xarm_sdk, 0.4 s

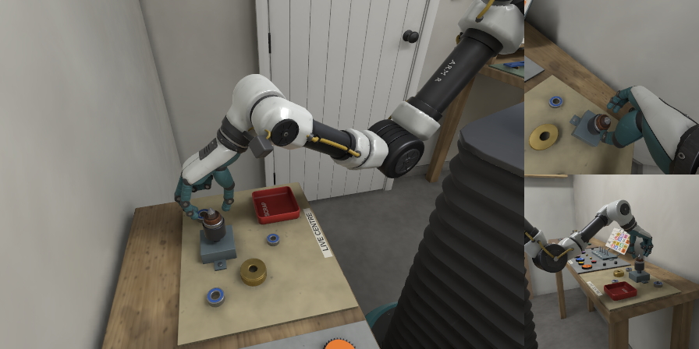R 568 -307 117, 3 -1 -100, 97 -26 3, 44, tips 15 17 125, 24 77 125, 6 77 125, -10 40 66, -22 39 59. Base. Camera 659 123 492, -35 -73 -58, -88 47 -5
arm.set_servo_cartesian([567.6, -307.1, 116.8, 178.2, -0.1, 74.9])
arm.set_gripper_position(394)
arm.move_thumb(14.7, 17.4, 124.7)
arm.move_index(24.0, 76.9, 125.4)
arm.move_middle(6.2, 76.8, 125.4)
arm.move_ring(-9.8, 40.4, 66.0)
arm.move_little(-21.6, 39.5, 59.3)
base.move(0.0, 0.0, 0.0)

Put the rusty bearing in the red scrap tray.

arm.set_servo_cartesian([567.1, -307.5, 98.3, 178.1, -0.1, 74.9])
arm.set_gripper_position(266)
arm.move_thumb(14.7, 25.2, 124.8)
arm.move_index(24.0, 69.4, 125.4)
arm.move_middle(6.2, 69.2, 125.4)
arm.move_ring(-9.8, 40.4, 66.1)
arm.move_little(-21.4, 39.5, 59.3)
base.move(-0.2, 0.0, 0.0)
